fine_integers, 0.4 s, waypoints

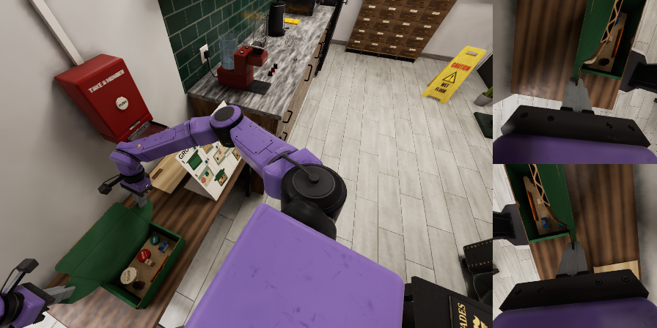R 581 -128 200, -3 31 -95, 100 10 0, 2. L 542 171 198, 5 -31 -95, -99 -16 0, 2. Base. Head -59 53. Camera 87 -64 840, 31 -52 -80, -86 -51 0
58097,-12750,19989,-19443,-21419,-3074,192,54229,17126,19764,22257,-18868,3546,190,0,0,0,-10304,9197

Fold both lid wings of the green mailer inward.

56823,-12531,19576,-23157,-17927,-3632,0,52976,16617,19550,25493,-14916,4069,0,0,0,-3,-10295,9198
